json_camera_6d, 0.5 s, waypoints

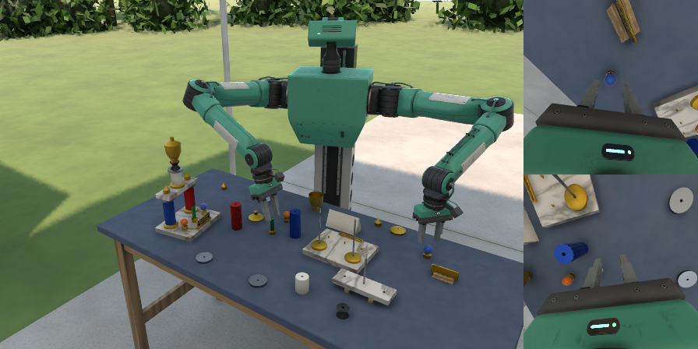R 35 136 1515, 22 95 24, -67 32 -67, 34. L 537 205 1434, 3 91 42, -98 11 -17, 44. Base. Camera 869, -3 -91 -42
{"right": {"position": [0.035, 0.136, 1.515], "rotation": [0.713, 0.009, -0.701, -0.666, 0.324, -0.672], "gripper": 0.034}, "left": {"position": [0.537, 0.205, 1.434], "rotation": [0.196, 0.405, -0.893, -0.980, 0.109, -0.166], "gripper": 0.044}, "base": [0.000, 0.000, 0.000]}

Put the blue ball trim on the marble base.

{"right": {"position": [0.035, 0.109, 1.564], "rotation": [0.486, 0.320, -0.813, -0.873, 0.223, -0.434], "gripper": 0.034}, "left": {"position": [0.537, 0.205, 1.434], "rotation": [0.196, 0.405, -0.893, -0.980, 0.109, -0.166], "gripper": 0.044}, "base": [0.000, 0.000, 0.000]}
